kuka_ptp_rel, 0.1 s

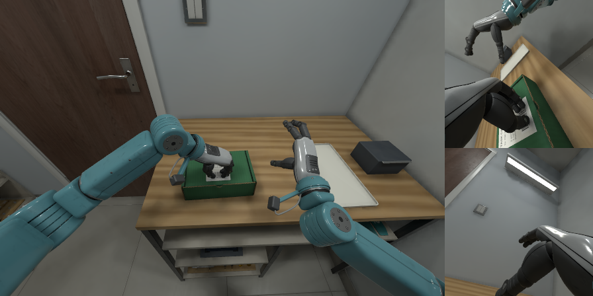R joints 24 40 -40 135 132 59 -88, 538 -181 192, 88 19 -43, 46 -30 83, 96, tips 15 -12 123, 21 105 124, 4 106 125. L joints 67 20 -56 101 60 -74 -16, 520 -3 88, 17 1 -98, -22 98 -3, 16, tips 15 -31 124, 21 -62 125, 4 -62 125. Torso joints 219. Base. Head -2 42. Camera 188 -3 499, 74 -3 -67, -4 -100 0

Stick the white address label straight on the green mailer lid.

L: PTP_REL {A1 0.63, A2 -0.08, A3 0.29, A4 0.20, A5 0.44, A6 -0.66, A7 0.34}
L: GRIP(15.4)
